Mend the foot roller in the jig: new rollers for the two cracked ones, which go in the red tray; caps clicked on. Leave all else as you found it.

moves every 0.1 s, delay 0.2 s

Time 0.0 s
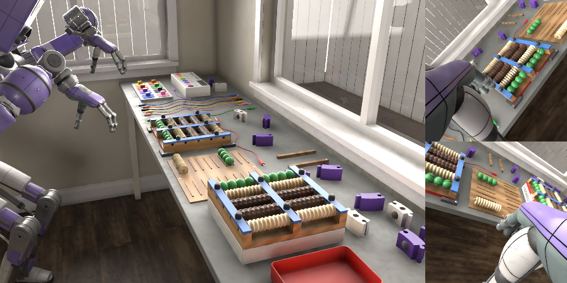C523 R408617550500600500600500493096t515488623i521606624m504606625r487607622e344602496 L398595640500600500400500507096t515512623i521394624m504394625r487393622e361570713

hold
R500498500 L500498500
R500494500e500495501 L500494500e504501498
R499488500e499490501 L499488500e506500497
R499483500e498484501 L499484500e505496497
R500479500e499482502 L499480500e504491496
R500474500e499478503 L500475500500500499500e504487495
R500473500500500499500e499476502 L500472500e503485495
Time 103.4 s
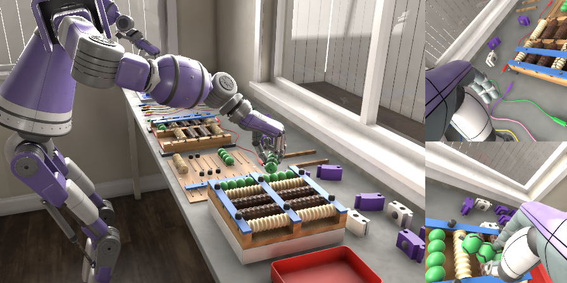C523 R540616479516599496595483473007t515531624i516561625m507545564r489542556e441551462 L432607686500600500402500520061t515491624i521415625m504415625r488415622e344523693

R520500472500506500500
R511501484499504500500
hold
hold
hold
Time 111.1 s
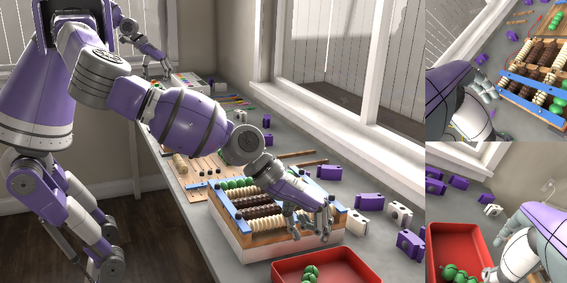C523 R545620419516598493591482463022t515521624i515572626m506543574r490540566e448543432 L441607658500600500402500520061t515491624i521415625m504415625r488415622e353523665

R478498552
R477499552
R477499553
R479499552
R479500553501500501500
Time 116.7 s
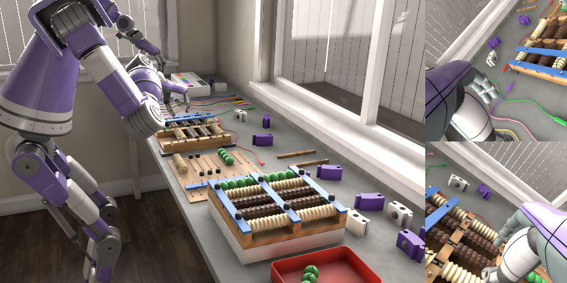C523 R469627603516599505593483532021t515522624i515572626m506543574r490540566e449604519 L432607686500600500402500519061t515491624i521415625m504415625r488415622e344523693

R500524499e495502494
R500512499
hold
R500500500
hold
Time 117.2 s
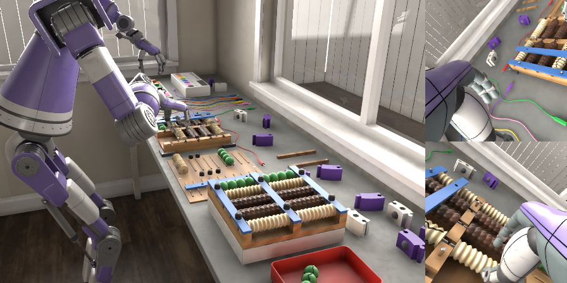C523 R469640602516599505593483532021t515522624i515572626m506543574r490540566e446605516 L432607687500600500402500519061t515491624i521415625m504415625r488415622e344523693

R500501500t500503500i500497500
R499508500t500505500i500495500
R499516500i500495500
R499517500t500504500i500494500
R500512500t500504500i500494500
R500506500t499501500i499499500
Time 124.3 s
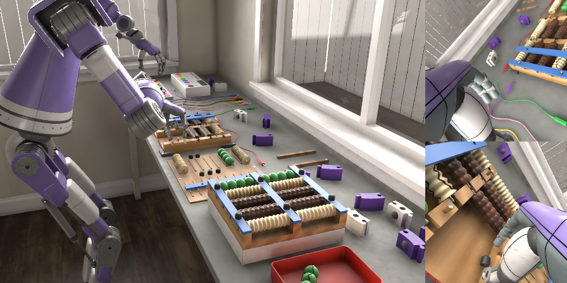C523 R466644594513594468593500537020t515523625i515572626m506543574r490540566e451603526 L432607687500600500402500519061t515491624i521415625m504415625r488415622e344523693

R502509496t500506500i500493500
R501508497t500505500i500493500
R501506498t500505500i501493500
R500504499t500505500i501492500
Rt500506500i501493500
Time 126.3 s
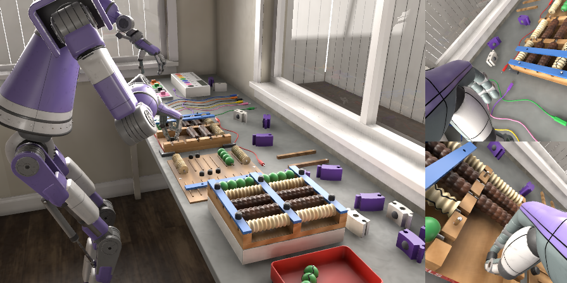C523 R460647599502600495598499518003t515534624i516558626m506545564r490543557e444607522 L432607687500600500402500519061t515491624i521415625m504415625r488415622e344523693

R497507502
hold
hold
Rt501508498m500500501r500500501
hold
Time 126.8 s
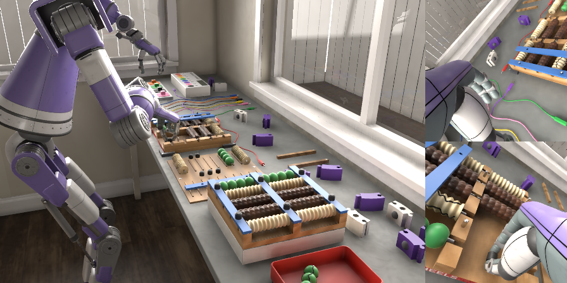C523 R459649600500600500599500515003t515533624i516558626m506545565r490543558e441608521 L432607687500600500402500519061t515491624i521415625m504415625r488415622e344523693

Rt501506499i501494499
Rt500502500i500498500m500500499r500500499
R500501500500501500500t500499500i500501500r500500499
R500501500
Rt500498499i500502499
R500500500t500498500i500503500
Rt500494500i499508500m500500502r500499501
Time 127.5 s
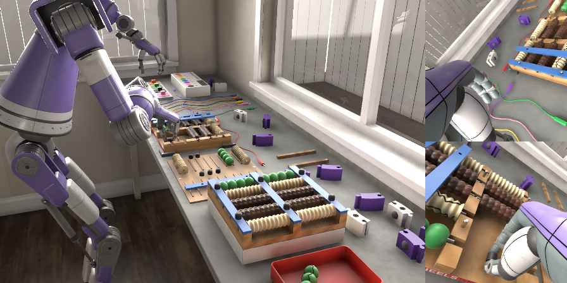C523 R459649600500600500599500514005t515531625i516559626m506545564r490543557e441608521 L432607687500600500402500519061t515491624i521415625m504415625r488415622e344523693

R500499500t500492500i499513500m500498504r500499505
R500497500t500495500i499509500m500499503r500498506
R500491500i500504500m500498505r500499506
R501486500500499500500i500499500r500499504
R501487500501494502500m500499504
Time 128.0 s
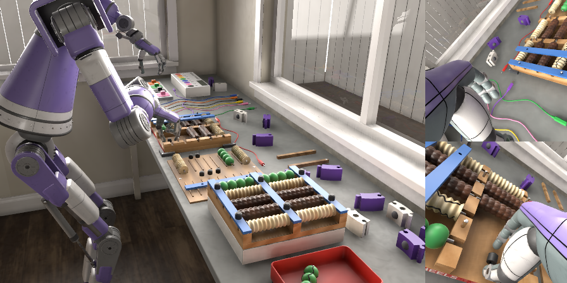C523 R459649600500600500599500514018t515524624i515571626m506543568r490541562e441608521 L432607687500600500402500519061t515491624i521415625m504415625r488415622e344523693

R502493500503489504500r500500502
R502497500504485505500m500500502e514489481
R503499500504482506500m500501502
R502499500504481506500
R502500500504482506500
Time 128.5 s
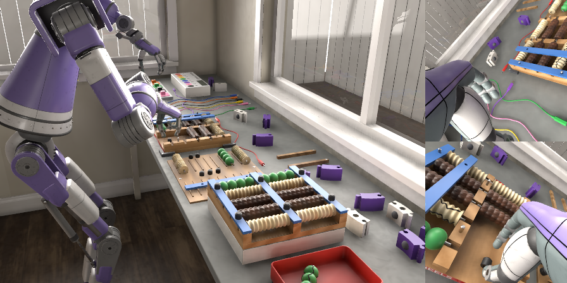C523 R459644600495600503595504531017t515524625i515570626m506542572r490540566e447604515 L432607686500600500402500519061t515491624i521415625m504415625r488415622e344523693

R502500500504482506500m500501501
R503500500504482507500
R503500500504482507500
R503500500505482506500
R503500500505482506500
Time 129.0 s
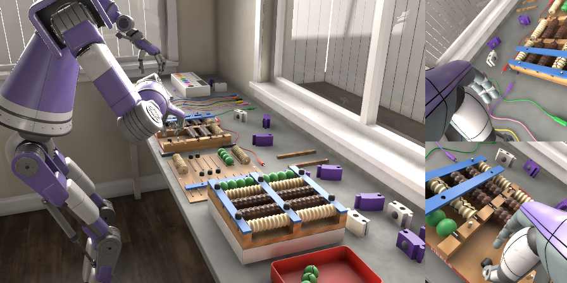C523 R460644601482598506579511560017t515524625i515570626m507543574r490541566e453597506 L432607687500600500402500519061t515491624i521415625m504415625r488415622e344523693

R503500500504482506500
R503500500504482506500
R502501500504482506500e515483497
R502501501504482507500
R503500501504482507500
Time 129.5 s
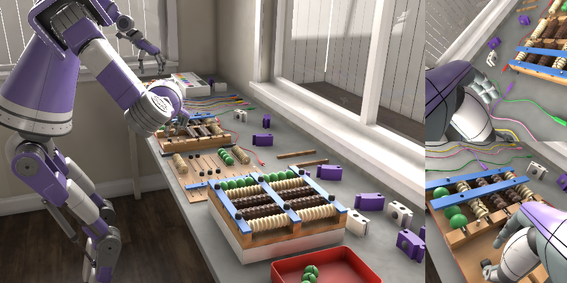C523 R461644601470595505554513583017t515524625i515570626m507543574r490541566e459589502 L432607687500600500402500519061t515491624i521415625m504415625r488415622e344523693

R503500500504482506500
R502500500504482506500
R502500501504482506500
R502501502504482506500
R502501502504481506500
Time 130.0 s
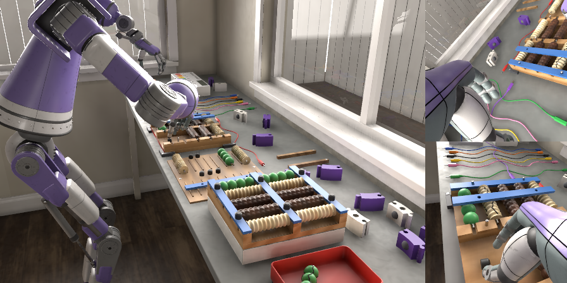C523 R462644601458591500524511596017t515524625i515570626m507543574r490541566e465584506 L432607686500600500402500519061t515491624i521415625m504415625r488415622e344523693

R502500501504481506500
R502500501505482506500
R502501501505482506500
R501502501504484506500
R500503501502488504500
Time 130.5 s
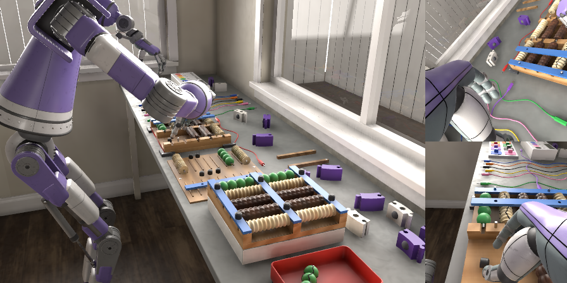C523 R463644601449586491488503599017t515524625i515570626m507543574r490541566e468586515 L432607686500600500402500519061t515491624i521415625m504415625r488415622e344523693

R500502501501493502500
hold
hold
hold
R498505499500502500500t500505500i500494500
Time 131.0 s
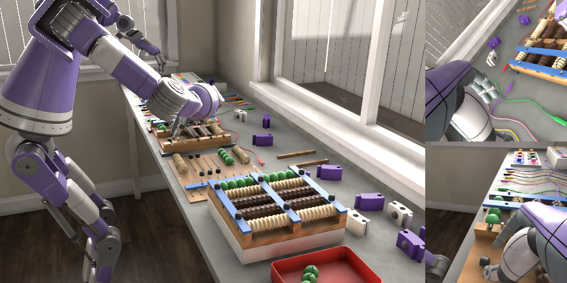C523 R463645601447584487476500597017t515524625i515570626m507543574r490541566e468587520 L432607687500600500402500519061t515491624i521415625m504415625r488415622e344523693

R495510498500504500500
R493512497t500505500i500494500
R494510498t500505500i501494500
R496507499t500504500i501494500
R498505499t500505500i501494500
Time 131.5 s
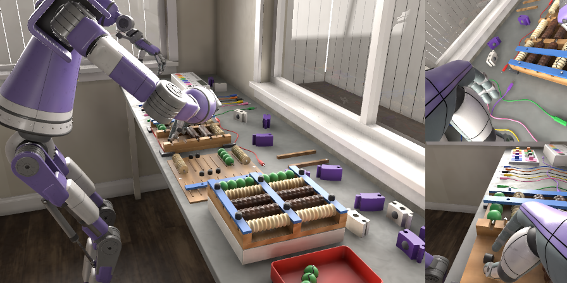C523 R460649601447584489479500598008t515530625i515563626m507543574r490541566e466589518 L432607686500600500402500519061t515491624i521415625m504415625r488415622e344523693

R499502499t500502500i500495500
Rt500506498i501493498m500500499r500500499
Rt500512496i502487495m500500497r500500497
Rt501518493i503483492
Rt501518494m500500497r500500497
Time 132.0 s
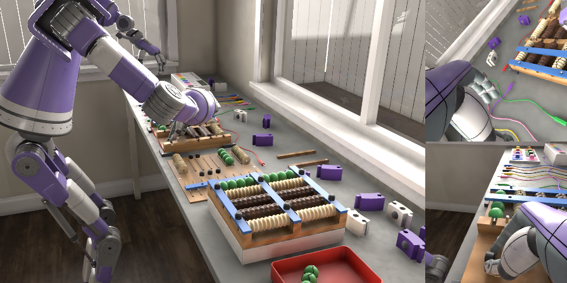C523 R460649601447584489479500598004t516532624i516558626m507544573r490541565e466589518 L432607687500600500402500519061t515491624i521415625m504415625r488415622e344523693

R499500500i503484493m500500497r500500497
R499493500m500500497e504495497
R500484499i502484494m500500497r500500497
R502474498t502513496i501489496m500500497r500500497
R504470497500500499500t502509498i500493498m500500497
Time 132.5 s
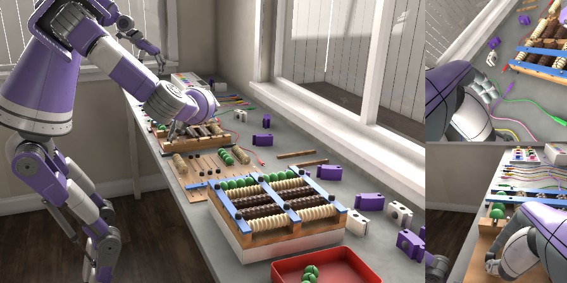C523 R460647600447584489479500598003t514533624i517557625m507544568r490541561e467587517 L432607687500600500402500519061t515491624i521415625m504415625r488415622e344523693

R507475494501500493500m500500497r500501498
R509486492503500486500t502510497i501491497m500500497r500501498
R511493489504500482500t502508498i501492498m500501498
R513496487504500480500r500501499
R514498486504500480500
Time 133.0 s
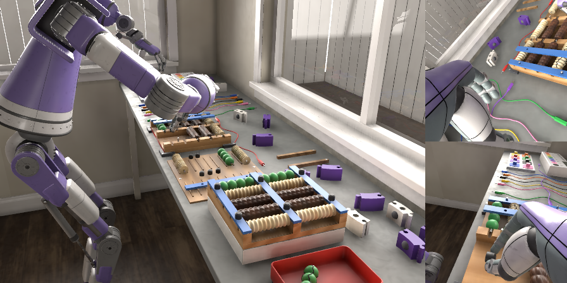C523 R465637596465593492480500598003t515533624i516558626m507544564r490542557e469581509 L432607687500600500402500519061t515491624i521415625m504415625r488415622e344523693

R514499486504500480500
R514500486504500480500e495489478
R514500486504500480500
R514500486503501480500
R514501486503501480500
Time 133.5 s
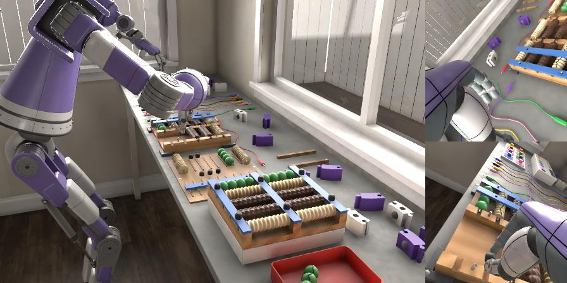C523 R473637590496600499480500598004t516533624i516558626m507545563r490542556e466576497 L432607687500600500402500519061t515491624i521415625m504415625r488415622e344523693

R514501486504500480500
R514501486504500481500
R514501486504500480500
R515502486504500480500
R514502486503500480500
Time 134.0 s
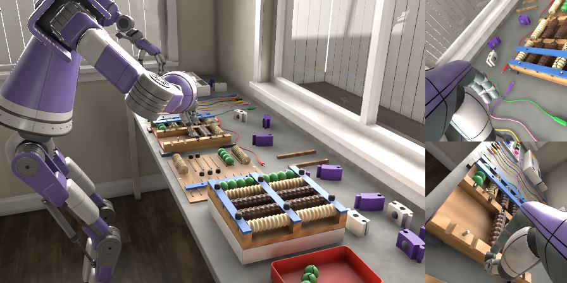C523 R482637583531595506481500598004t516533624i516558626m507545563r490542556e460575486 L432607686500600500402500519061t515491624i521415625m504415625r488415622e344523693

R514503486503500480500
R513505488504500480500
R511509490504500481500t501510497i502490496
R508517492502500486500i501491497
R507523494t501511497i502489497
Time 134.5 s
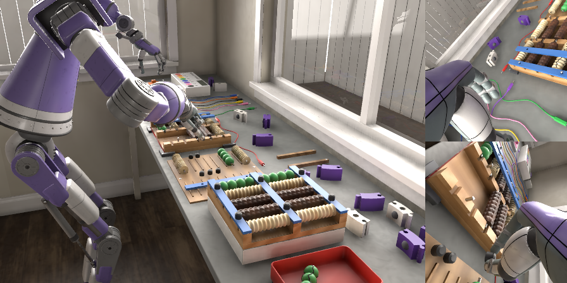C523 R490639577561578512481500598004t516533624i516558626m507545563r490542556e450577479 L432607686500600500402500519061t515491624i521415625m504415625r488415622e344523693

R505525497t501509498i501492498
R502523499t500508498
R500514500
hold
R500500500
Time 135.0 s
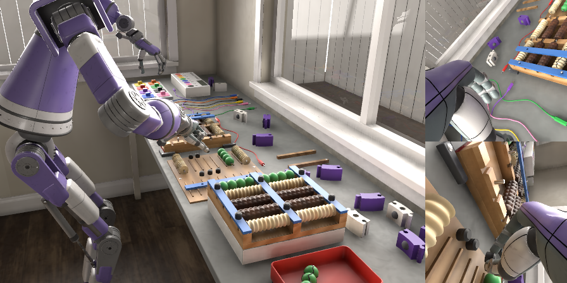C523 R492649576565575512481500598004t515533624i516558626m507545564r490542556e447583481 L432607687500600500402500519061t515491624i521415625m504415625r488415622e344523693

hold
R499501500501501499500
R499504501501501497500
R498507501501500495500
R499507501
R499505500500500498500
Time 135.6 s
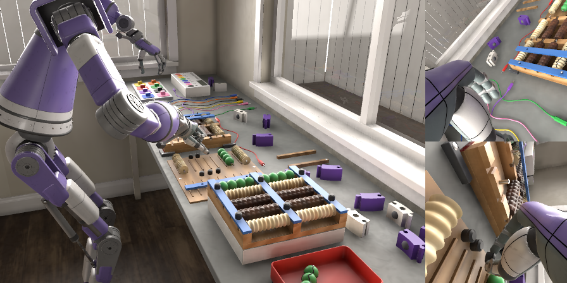C523 R492650576568573513482500598004t515533624i516558626m507545564r490542556e444586481 L432607687500600500402500519061t515491624i521415625m504415625r488415622e344523693

R500503500
hold
Rt502509498
Ri501491497
Rt502506498i501494498
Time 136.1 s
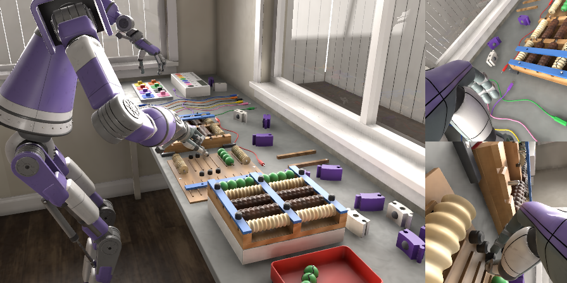C523 R491652576570571513481500598004t515533624i516558626m507545564r490542556e443587482 L432607687500600500402500519061t515491624i521415625m504415625r488415622e344523693

Rt500502499i500498499
R500500500501501500500t499500500i500501500
Rt500499500i500502500
Rt500498500i500502500
Rt500498500i500502500
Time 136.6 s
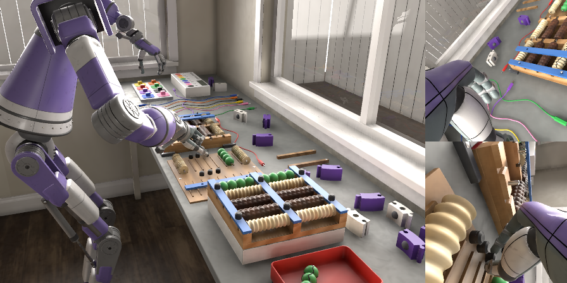C523 R491652576570571513482499598006t514531625i516560626m507545564r490542556e442588482 L432607687500600500402500519061t515491624i521415625m504415625r488415622e344523693

Rt500495500i499507500m500500502r500499501
R500499500t500490500i499511500m500498504r500499505
R500496500t500488500i499514500m500498505r500498506
R500488500t501492500m500498505r500499506
R500479500i500505500m499500506r500499505
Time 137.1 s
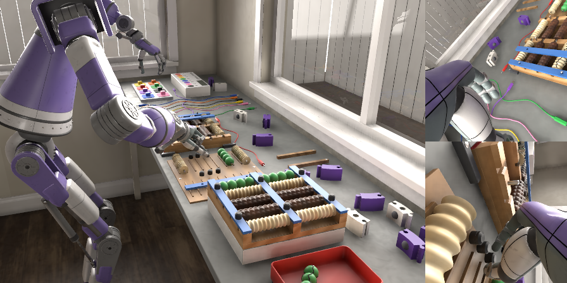C523 R491651576570571513482499598020t515522625i515571626m507543567r490541561e442587481 L432607687500600500402500519061t515491624i521415625m504415625r488415622e344523693

R502473499t500499500
R505474499501501501500m500501503
R508480499503507503500m500501502
R509489499506513506500
R510495498507516508500e496507503
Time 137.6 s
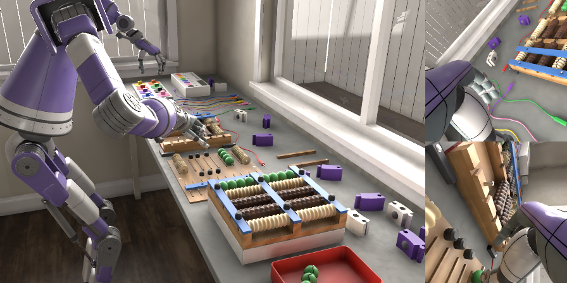C523 R493640576569571513484498599027t515518625i515576626m506543573r490540565e445582479 L432607687500600500402500519061t515491624i521415625m504415625r488415622e344523693

R512496498508516508500
R515497497508516508500
R515498496507517508500
R515499497507517508500
R515499497507517508500
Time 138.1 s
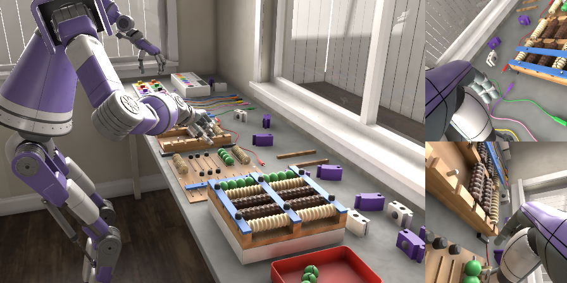C523 R498638574561579504512485598027t515518625i515576626m506544574r490540565e443586481 L432607687500600500402500519061t515491624i521415625m504415625r488415622e344523693

R515499497508516508500
R515499497508516508500
R515499497508516508500
R514499497507516508500
R515500496507517508500
